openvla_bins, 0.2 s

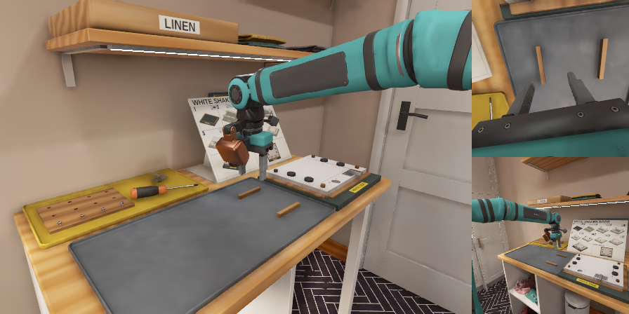R 46 44 758, 6 93 37, 78 19 -60, 60. Base. Camera 352, 1 -95 -30

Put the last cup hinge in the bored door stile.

92 131 120 131 126 126 139 128 128 128
